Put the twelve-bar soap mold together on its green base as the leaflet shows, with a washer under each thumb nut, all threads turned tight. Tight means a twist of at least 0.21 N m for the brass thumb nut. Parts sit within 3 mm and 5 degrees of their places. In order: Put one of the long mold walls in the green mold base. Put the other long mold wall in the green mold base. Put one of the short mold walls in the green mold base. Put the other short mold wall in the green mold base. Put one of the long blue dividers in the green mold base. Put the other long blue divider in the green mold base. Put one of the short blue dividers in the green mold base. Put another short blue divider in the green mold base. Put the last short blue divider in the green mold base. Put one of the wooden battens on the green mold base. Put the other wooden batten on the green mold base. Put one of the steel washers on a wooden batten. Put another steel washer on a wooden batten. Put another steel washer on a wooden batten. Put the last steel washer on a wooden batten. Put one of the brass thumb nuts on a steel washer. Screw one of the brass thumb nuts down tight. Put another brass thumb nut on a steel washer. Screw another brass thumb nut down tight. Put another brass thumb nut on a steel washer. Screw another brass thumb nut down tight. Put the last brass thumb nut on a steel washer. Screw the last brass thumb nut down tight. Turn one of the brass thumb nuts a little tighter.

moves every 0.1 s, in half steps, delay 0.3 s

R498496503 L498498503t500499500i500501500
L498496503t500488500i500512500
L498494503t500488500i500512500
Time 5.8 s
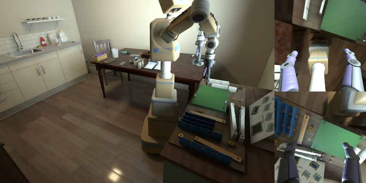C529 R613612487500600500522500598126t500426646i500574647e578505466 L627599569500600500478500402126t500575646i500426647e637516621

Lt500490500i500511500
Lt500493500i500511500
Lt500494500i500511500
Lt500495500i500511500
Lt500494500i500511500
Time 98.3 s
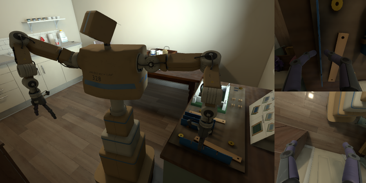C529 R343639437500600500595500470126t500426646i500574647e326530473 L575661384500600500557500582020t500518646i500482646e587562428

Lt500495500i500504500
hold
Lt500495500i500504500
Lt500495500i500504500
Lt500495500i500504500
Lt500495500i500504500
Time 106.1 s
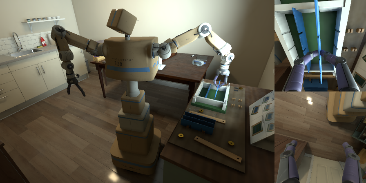C529 R370639502500600500595500470126t500426646i500574647e353530538 L654644512492599493584503446000t500505645i500491646e612540527

hold
hold
L498496503
hold
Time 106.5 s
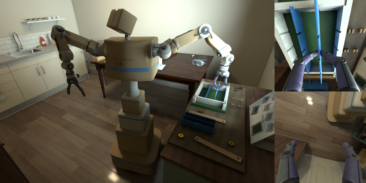C529 R370639502500600500595500470126t500426646i500574647e353530538 L654645512492599493584503446000t500505645i500491646e612541527

L498506503
L498520503
L499532502
L499534502
L499530502
L499518502
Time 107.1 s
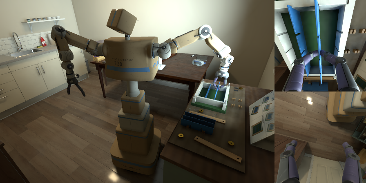C529 R370639502500600500595500470126t500426646i500574647e353530538 L654650512492599493584503446000t500505645i500491646e613543527

L499508502
hold
L498500503
hold
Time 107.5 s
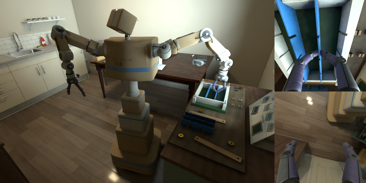C529 R370639502500600500595500470126t500426646i500574647e353530538 L654654512492599493584503446000t500505645i500491646e614547526

hold
Lt500493497i500512495
Lt500500501i500501500
Lt500502500i500498500
Lt500504500i500496500
Lt500510499i500493500
Lt500510500i500492500
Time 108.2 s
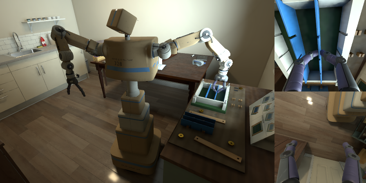C529 R370639502500600500595500470126t500426646i500574647e353530538 L654655512492599493584503446001t500507646i500489646e614547526

Lt500506500i500497500
L499496502
hold
Li500500501
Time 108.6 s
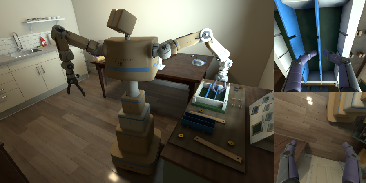C529 R370639502500600500595500470126t500426646i500574647e353530538 L654655512492599493584503446018t500517646i500482646e614547526

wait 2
L499484502
L499466502
L498458503
L498460503
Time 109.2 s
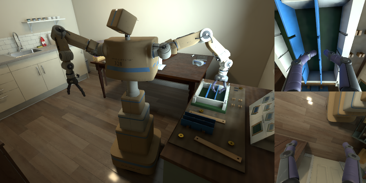C529 R370639502500600500595500470126t500426646i500574647e353530538 L655654512492599493584503446018t500517646i500483647e614547526

L488462489500492500500
L465456466500476500500
L445462446501460498500
L432480432503452499500
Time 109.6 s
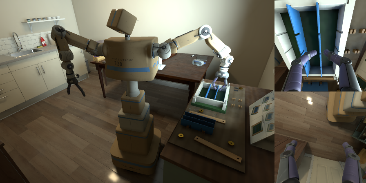C529 R370639502500600500595500470126t500426646i500574647e353530538 L654646511492599493585503448018t500517646i500483647e612540527

L430498428503450499500
L431508427503450499500
L430510426503450499500
L431510427503450499500
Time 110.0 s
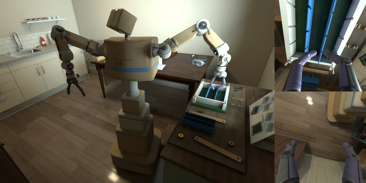C529 R370639502500600500595500470126t500426646i500574647e353530538 L641642497496600493598502478018t500517646i500483647e609534528

L429510427503448499500
L429510427503448499500
L430510426502448501500
L431510427502448501500
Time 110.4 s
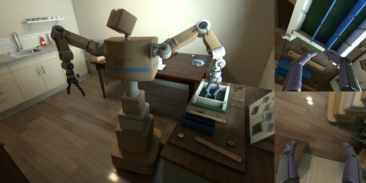C529 R370639502500600500595500470126t500426646i500574647e353530538 L626645481499600495599501515018t500517646i500483647e610537523

L431512427503448499500
L430512428503450499500
L430510426502448501500
L431510427502448501500
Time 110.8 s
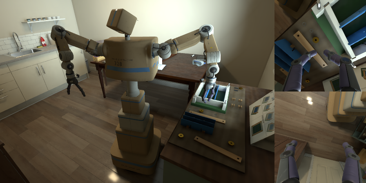C529 R370639502500600500595500470126t500426646i500574647e353530538 L611647466501600497587501550018t500517646i500483647e613544511

L437508433502452501500
L447506447502462501500
L463504465501474503500
L483500486500488500500
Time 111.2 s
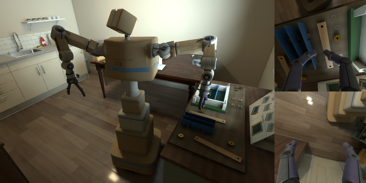C529 R370639502500600500595500470126t500426646i500574647e353530538 L597650450501600499563500578018t500517646i500483647e614560496

hold
hold
hold
hold
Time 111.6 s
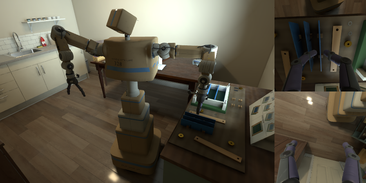C529 R370639502500600500595500470126t500426646i500574647e352530538 L592651445500600500553500585018t500517646i500483647e612568491

L501512503499500502500i500502499
L501524503t500497499i500507498
L501530503t500501501i500501500
L501530503t500498500i500504499
L499524502t500500501i500498501
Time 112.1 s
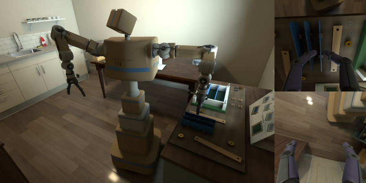C529 R370639502500600500595500470126t500426646i500574647e353530538 L592653445500600500553500585017t500517646i500484646e612568491

L499518502
L501508503t500501500
hold
Li500499500
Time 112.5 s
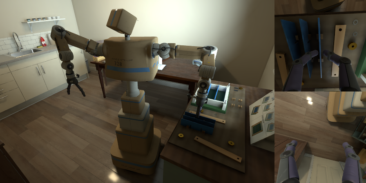C529 R370639502500600500595500470126t500426646i500574647e353530538 L592659445500600500553500585013t500516646i500486646e612570490

hold
Lt500495500i500505500
hold
Lt500495500i500505500
Lt500495500i500506500
